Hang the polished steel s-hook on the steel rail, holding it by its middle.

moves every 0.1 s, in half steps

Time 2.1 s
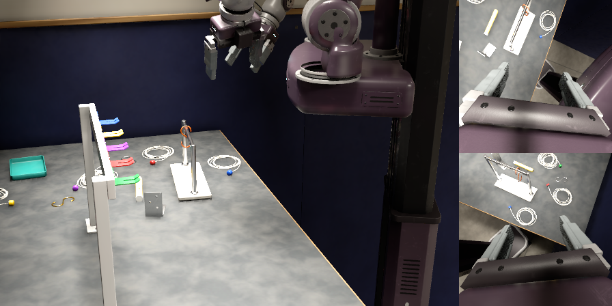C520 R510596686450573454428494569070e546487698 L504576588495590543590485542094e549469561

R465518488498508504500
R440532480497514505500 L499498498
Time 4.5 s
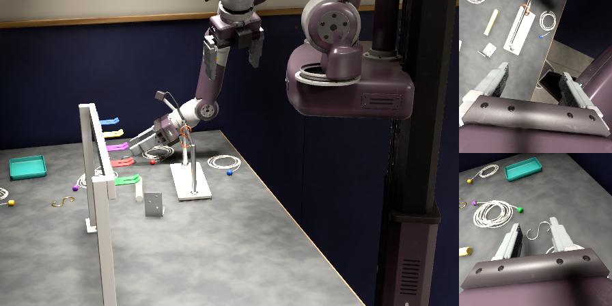C520 R434648663413548488487500599037e507555665 L504576588495590543590485542094e548469561

R500504500500500500460
R499506498
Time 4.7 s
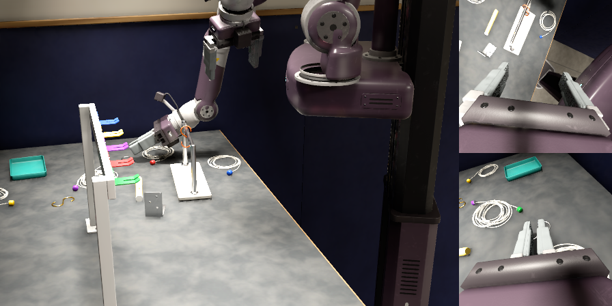C520 R434649663413549488487500599012e507556665 L504576588495590543590485542094e548469561

R497508500
R497508500e506514498 Le500498500
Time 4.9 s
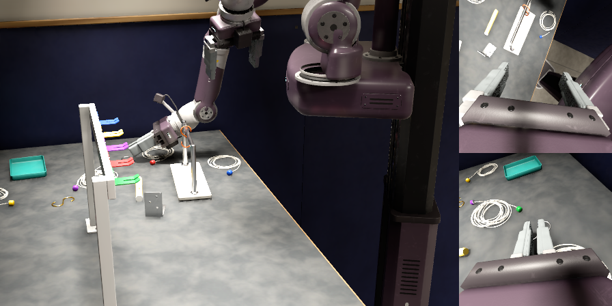C520 R433650663413549488487500599012e507557665 L504576588495590543590485542094e548469561

R499510498e509514498 Le498498501
R499508498e506512498
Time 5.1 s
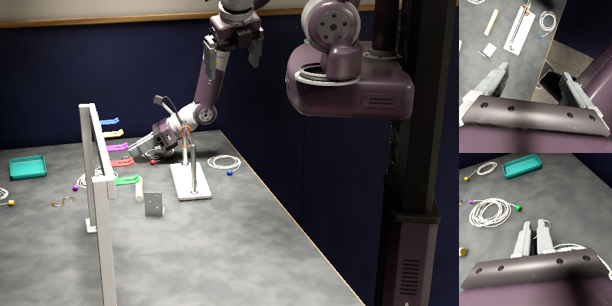C520 R433651662413549488487500599012e508559665 L504576588495590543590485542094e548469561

R497508500e503512497 Le500500500
R499508498e503512497 Le500498500
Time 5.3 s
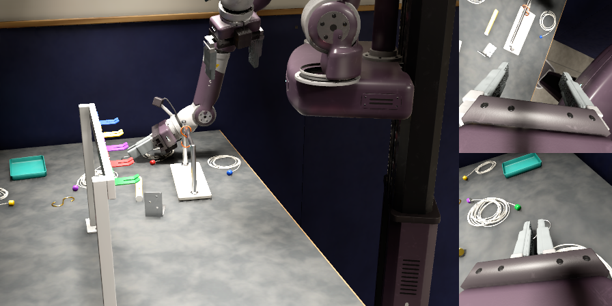C520 R433652662413549488487500599012e508560665 L504576588495590543590485542094e548469561

R497506497e505512496 Le498496501
R497508497e507514496
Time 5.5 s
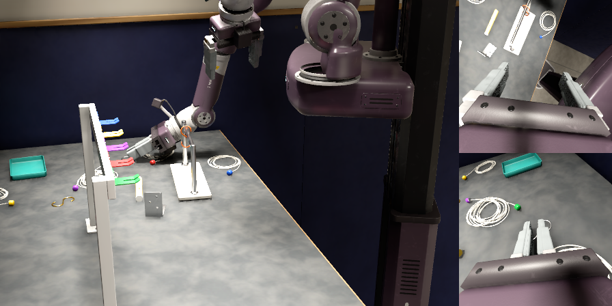C520 R432653662413549488487500599012e509561664 L504576588495590543590485542094e548468561

R499510498e507516496 Le500500500
R499508498e506514498 Le500498500
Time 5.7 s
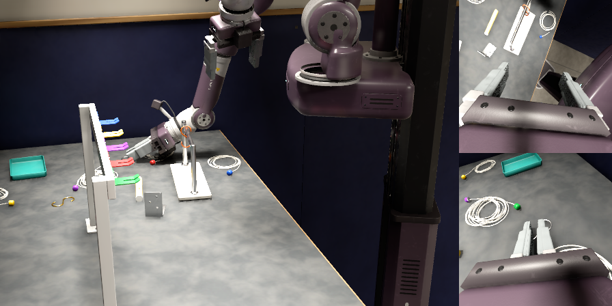C520 R432654662413548488487500599012e510563664 L504576588495590543590485542094e548468561

R503498500e497498500
hold
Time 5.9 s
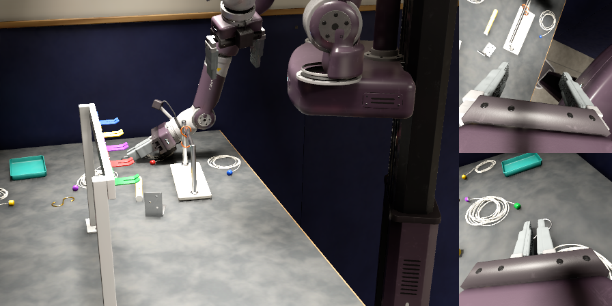C520 R432653662413548488487500599012e510563664 L505576588495590543590485542094e548468561

hold
hold
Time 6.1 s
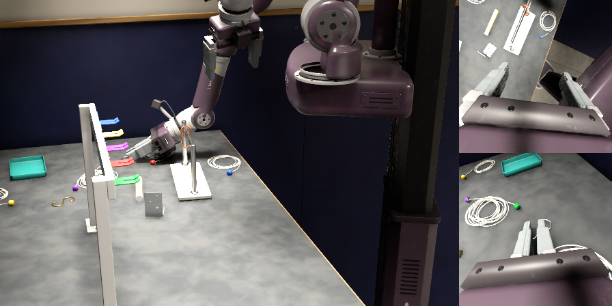C520 R432654662413549488487500599012e509562664 L504576588495590543590485542094e547468561

hold
hold
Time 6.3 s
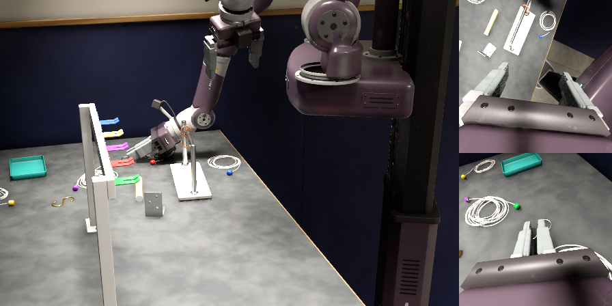C520 R432654662413549488487500599012e509563664 L504576588495590543590485542094e547468561

R503498503
R504498510
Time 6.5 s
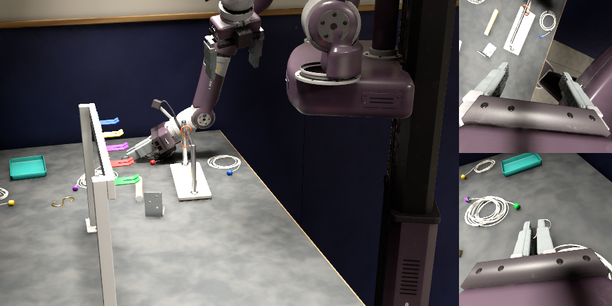C520 R432654663413549488487500599012e509563664 L504576588495590543590485542094e547468561

R506498516e512504508
R504498520e515506511
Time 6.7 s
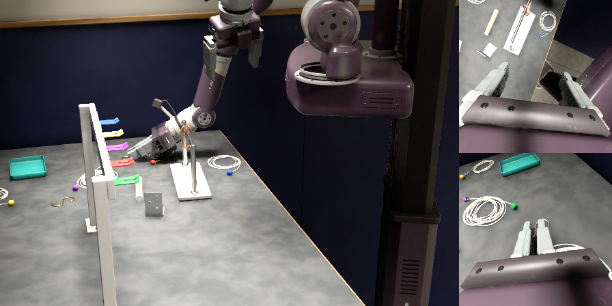C520 R432653664413548488487500599012e510563665 L504576588495590543590485542094e547468561

R504498523e510506512
R501498523e508504512
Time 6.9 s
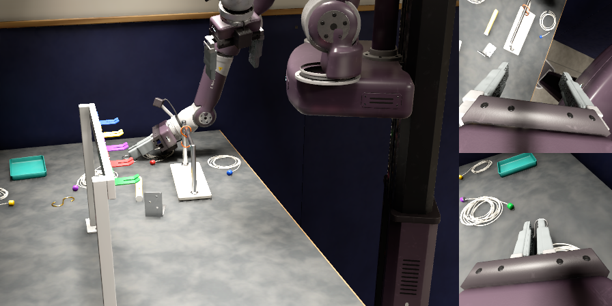C520 R432653667413548488487500599012e512563667 L504576588495590543590485542094e548468561

R501498520e509504511
R502498514e508504506
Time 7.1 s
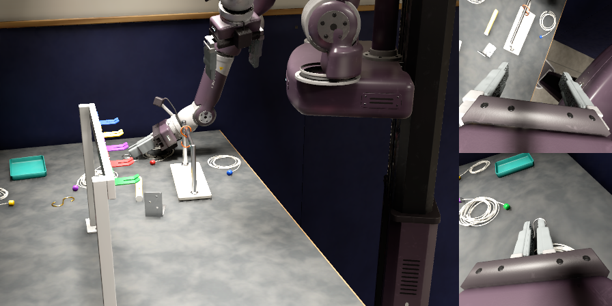C520 R432654669413549488486500599012e512564668 L504576588495590543590485542094e548468561

R501498507e505502503
R500498503
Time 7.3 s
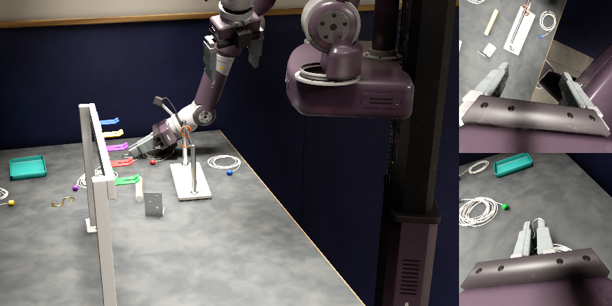C520 R432654670413549488487500599012e513564669 L504576588495590543590485542094e548468561

hold
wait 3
R504496499
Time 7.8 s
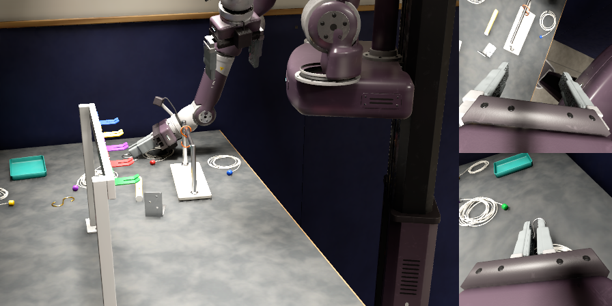C520 R432654670413549488487500599012e513564669 L504576588495590543590485542094e548468561

hold
hold
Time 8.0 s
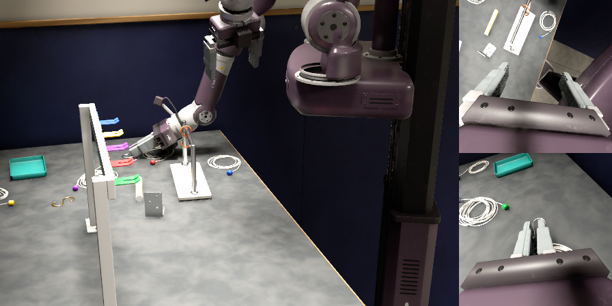C520 R433653670413549488487500599012e513564669 L504576588495590543590485542094e548468561

hold
R504498499
R509498498
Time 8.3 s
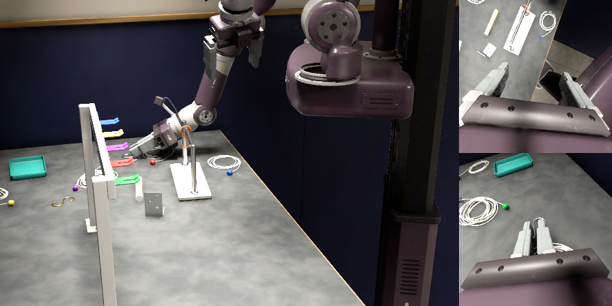C520 R433653670413549488487500599012e513564669 L504576588495590543590485542094e548468561

R510498499500502500497
R507498505e509502498
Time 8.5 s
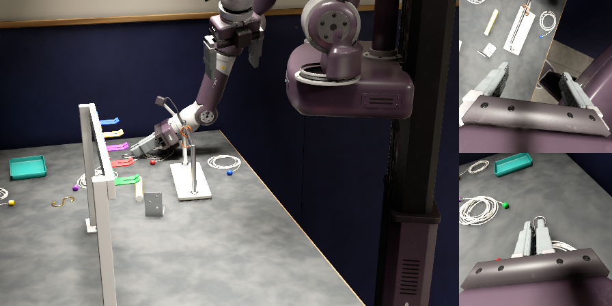C520 R434653670413549489487500599009e514564668 L504576588495590543590485542094e548468561

R502498509500504500500
R500498513500506500500
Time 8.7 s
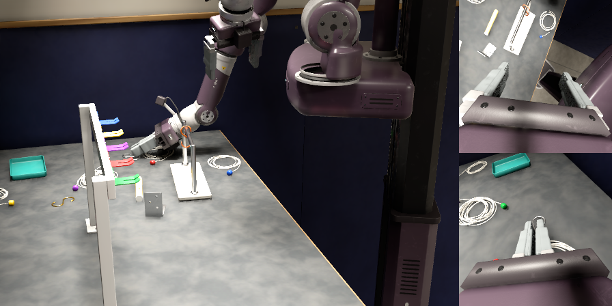C520 R434653671413549490489500599009e515564668 L504576588495590543590485542094e548468561

R500498513500506500500
R501498507
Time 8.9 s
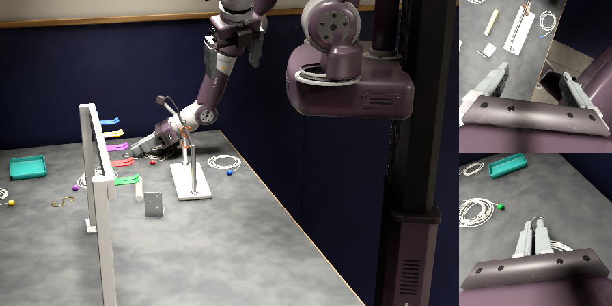C520 R434653672413549492491500600009e515564669 L504576588495590543590485542094e548468561

hold
R502500499
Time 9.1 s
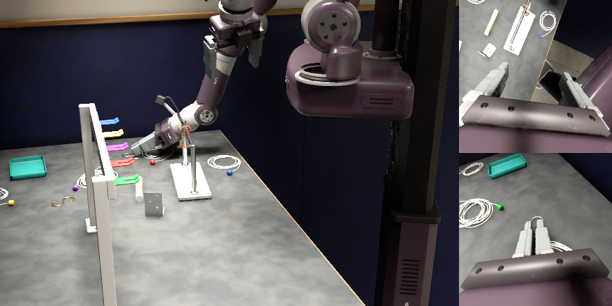C520 R433653672413549492491500600009e515564669 L504576588495590543590485542094e548468561

R502506499
R502506499
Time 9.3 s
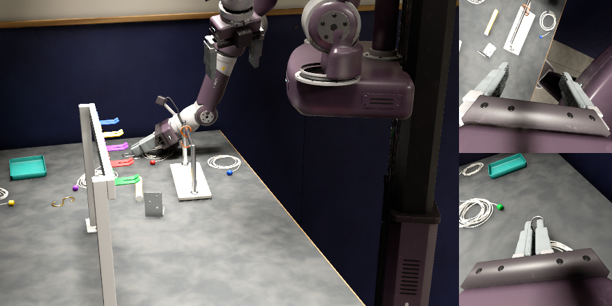C520 R433654672413548492491500600009e515565669 L504576588495590543590485542094e548468561

R502498499
hold
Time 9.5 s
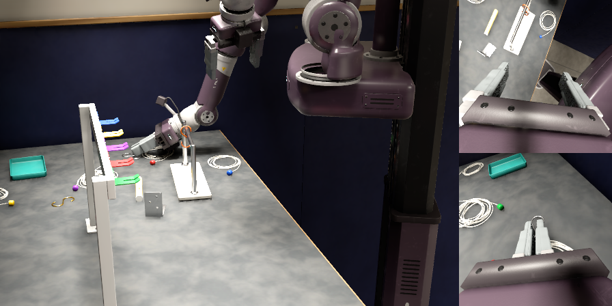C520 R434654672413549492491500600009e515565668 L504576588495590543590485542094e548468561

hold
hold
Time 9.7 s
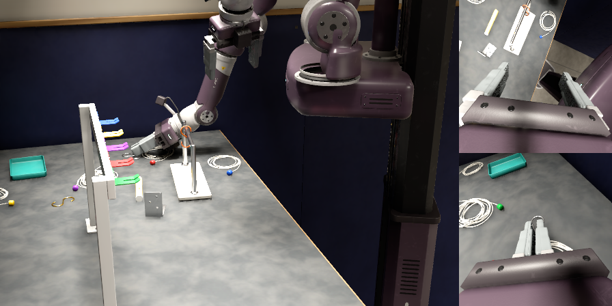C520 R434654672413549492491500600009e515564668 L504576588495590543590485542094e548468561

hold
hold
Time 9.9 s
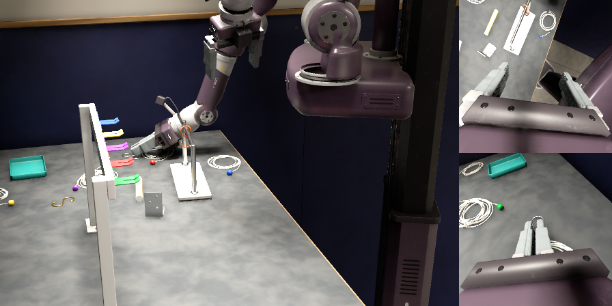C520 R434654672413549492491500600009e515564668 L504576588495590543590485542094e548468561

R502498499500506500500
R503500497500510500497
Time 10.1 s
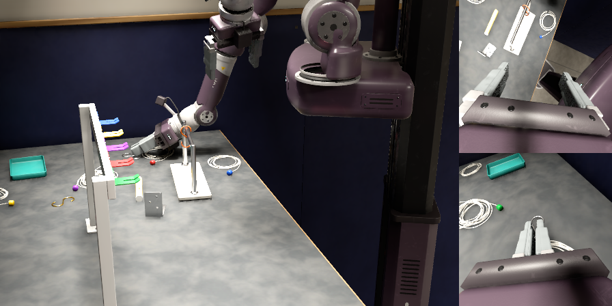C520 R433654672413549495494500600006e515564668 L504576588495590543590485542094e548468561

hold
R503500497500502500497
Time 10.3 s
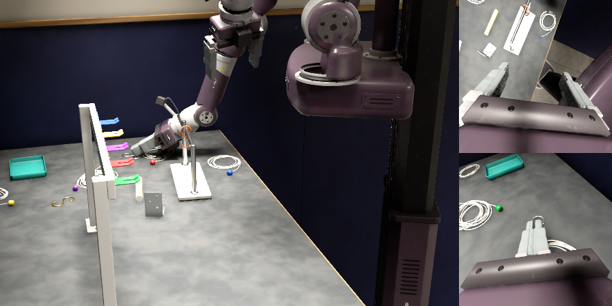C520 R434654672413549496496500600002e515564667 L504576588495590543590485542094e548468561

hold
R502496499
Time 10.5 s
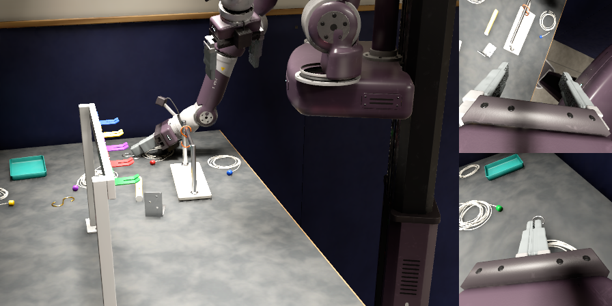C520 R434654672413549496496500600002e515564667 L504576588495590543590485542094e548468561

R502484499500500500506
R502464499
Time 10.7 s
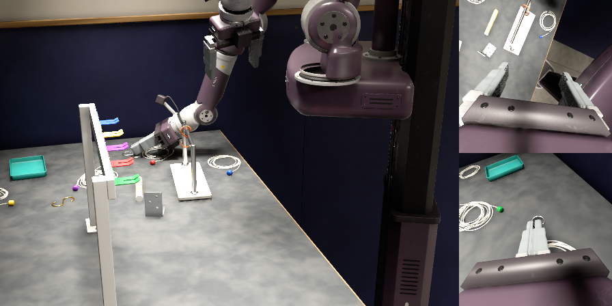C520 R434652672413549496496500600002e515563667 L504576588495590543590485542094e548468561

R500430500500498500500
R500404500
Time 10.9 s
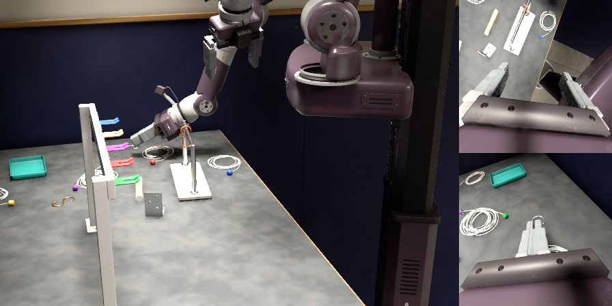C520 R434646672413549496496500600002e516557667 L504576588495590543590485542094e548468561

R500392500500496500500e498396504 Le500502500
R499392498e494394505 Le500504500
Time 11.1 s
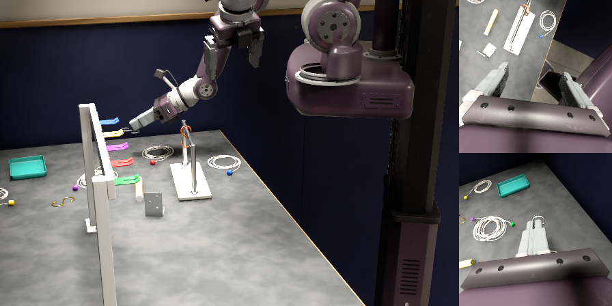C520 R434632672413549495494500600002e516546667 L504576588495590543590485542094e548468561

R499390498500496500500
R499392498500494500500
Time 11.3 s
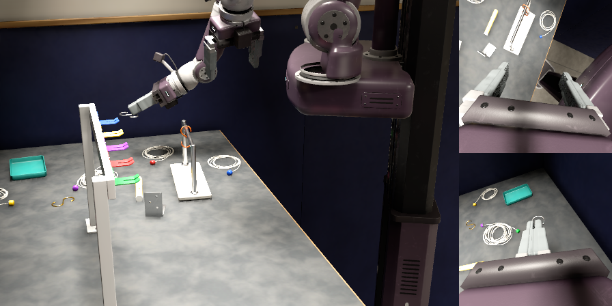C520 R434620671413549494493500600002e517535667 L504576588495590543590485542094e548469561

R499404498
R500422500498496501500
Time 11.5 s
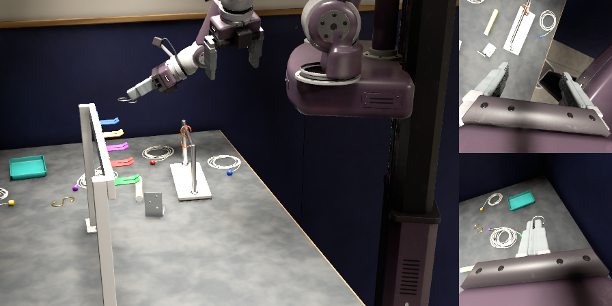C520 R434611671413549493492500600002e520526666 L504576588495590543590485542094e548469561

R500452500
hold
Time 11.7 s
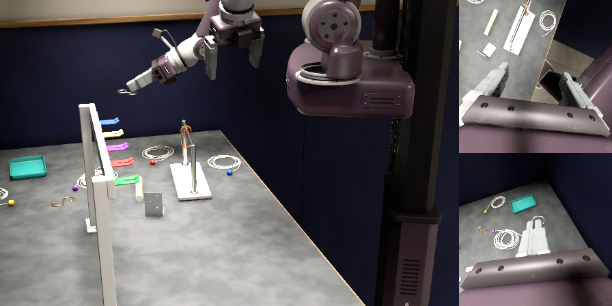C520 R434607671413549492491500600002e521522666 L504576588495590543590485542094e548469561

hold
hold
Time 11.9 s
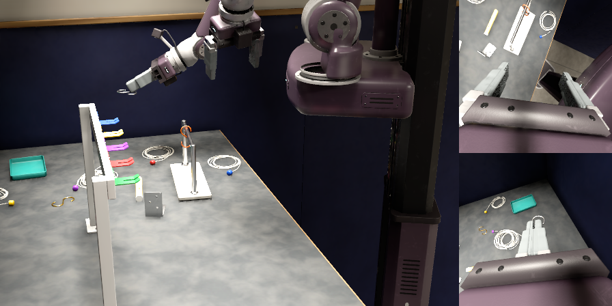C520 R434607671413549492491500600002e521522666 L504576588495590543590485542094e548469561

hold
hold
B499501499
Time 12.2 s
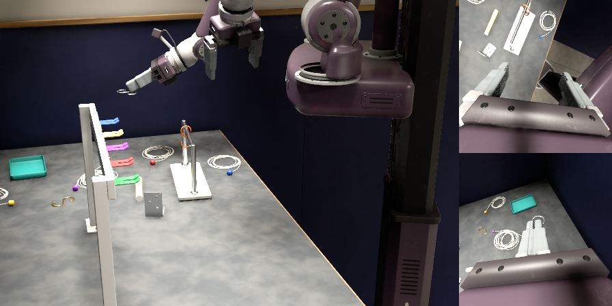C520 R434607671413549492491500600002e521522666 L504576588495590543590485542094e548469561

B494505498
B487511495
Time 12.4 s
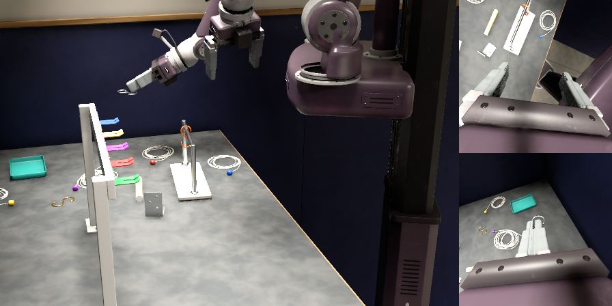C520 R434607671413549492491500600002e522522666 L504576588495590543590485541094e549469560

B481518492
B475524489
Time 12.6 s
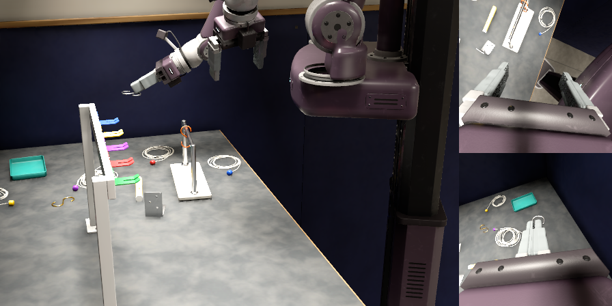C520 R438607669413549493492501600002e527522662 L507576585496590542590485540094e552469556

B468529487
B463533485
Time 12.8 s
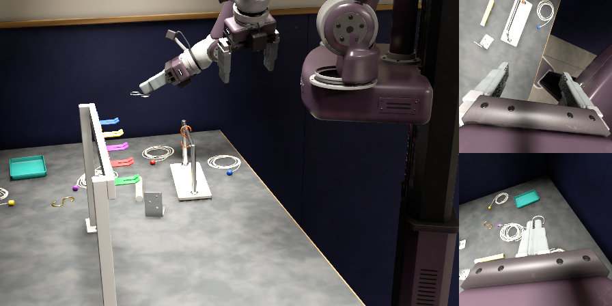C520 R446607664413549495494500600002e534522656 L513576578497590543591485539094e557469550

B459537484
B456541482
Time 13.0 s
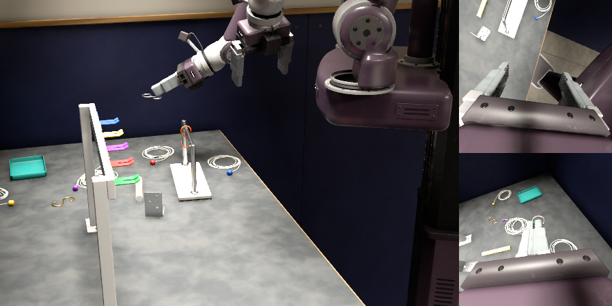C520 R455607658413549497496500600002e542522647 L520576571498590543592485536094e563469541

B453544480
B450546479
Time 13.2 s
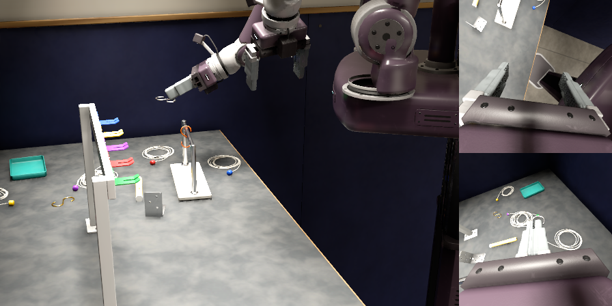C520 R465607651413549499499500600002e552522637 L527576562499590543593485534094e569469530

B449547479
B448548479
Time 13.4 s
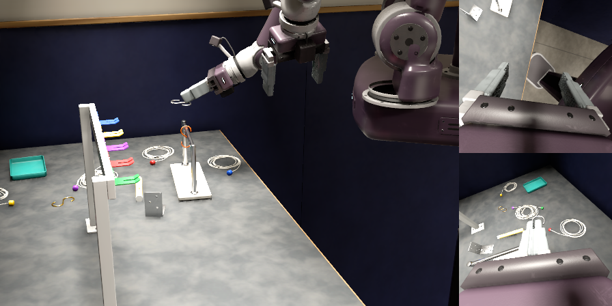C520 R475607642413549502503500600002e562522626 L535576551500590543594485531094e576469519

B449548479
B450546479
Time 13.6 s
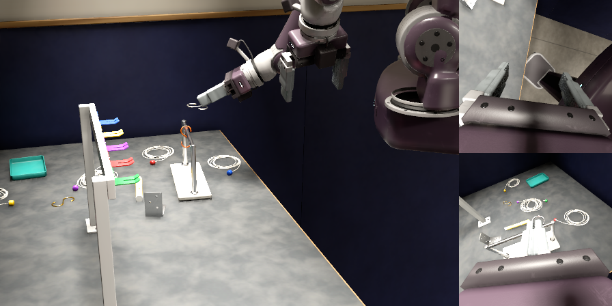C520 R486607633413548505506500600002e572522614 L543576540502590543595485528094e582469507

B452543480
B455541481
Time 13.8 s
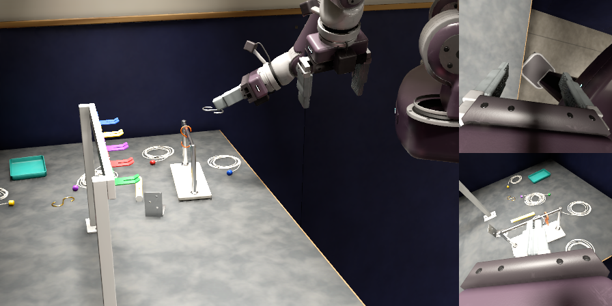C520 R496607624413549508509500600002e581522603 L550576529503590543596485525094e588469495

B460538483
B464533485
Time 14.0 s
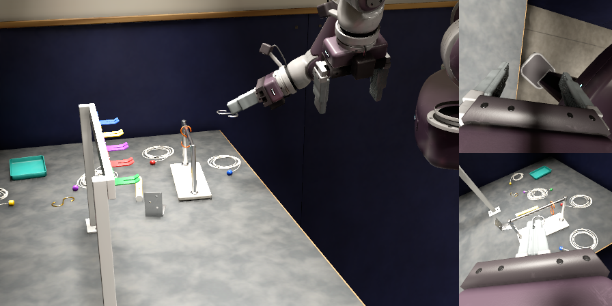C520 R504606616413548510511500599002e589522593 L556576520504590543596485522094e593469485

B468528487
B474523490
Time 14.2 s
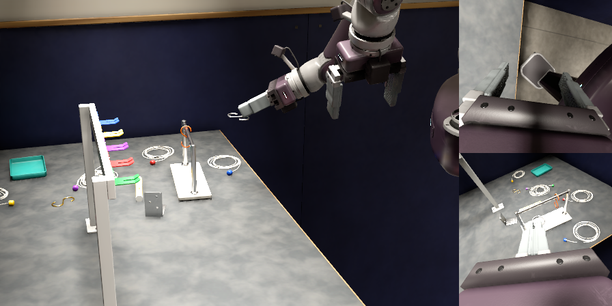C520 R509606611413548511513500599002e594522586 L559576514505590543597485521094e597469477

B481518492
B487512495
